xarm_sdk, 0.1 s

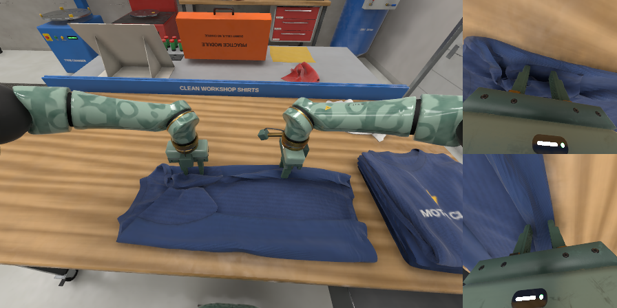R 524 -150 848, -2 0 -100, 100 0 -2, 32. L 505 143 849, 1 0 -100, 8 -100 1, 40. Base. Head 3 49. Camera 160 4 1332, 66 3 -75, 5 -100 0
right.set_servo_cartesian([524.5, -149.5, 847.7, -179.0, 0.1, 90.0])
right.set_gripper_position(251)
left.set_servo_cartesian([504.8, 142.9, 848.5, 179.7, -0.5, 4.8])
left.set_gripper_position(305)
base.move(0.0, 0.0, 0.0)
head.move(2.8, 48.7)

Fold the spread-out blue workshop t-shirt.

right.set_servo_cartesian([524.1, -149.6, 846.4, -179.0, 0.1, 90.0])
left.set_servo_cartesian([504.4, 142.8, 846.0, 179.7, -0.4, 4.8])
base.move(0.2, 0.0, 0.0)
